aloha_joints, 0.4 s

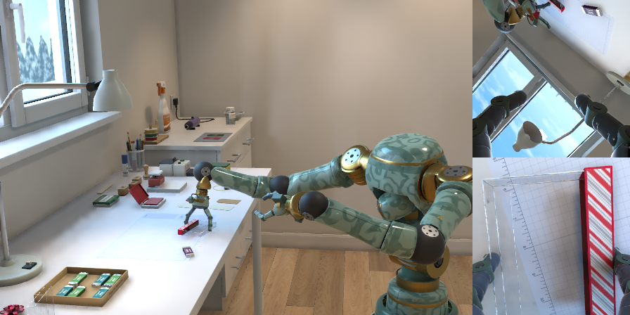R joints 53 54 0 58 56 -99 37, 453 -485 24, 28 17 -94, 51 -86 0, 73, tips 0 -42 97, 0 42 98. L joints 84 26 -62 89 -65 40 91, 493 -89 197, 14 -97 -20, 74 24 -63, 33, tips 0 22 96, 0 -22 97. Torso joints 206. Camera 1321 1050 636, -54 -81 -22, -83 56 -3
[1.465, 0.453, -1.087, 1.556, -1.143, 0.692, 1.589, 0.40, 0.000, 0.022, 0.096, 0.000, -0.022, 0.097, 0.933, 0.951, -0.008, 1.016, 0.982, -1.733, 0.638, 0.88, 0.000, -0.042, 0.097, 0.000, 0.042, 0.098, 0.206]

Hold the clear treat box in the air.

[1.481, 0.389, -1.136, 1.520, -1.202, 0.623, 1.635, 0.40, 0.000, 0.022, 0.096, 0.000, -0.022, 0.097, 0.952, 0.946, 0.046, 1.239, 1.076, -1.794, 0.573, 0.70, 0.000, -0.014, 0.097, 0.000, -0.001, 0.091, 0.206]
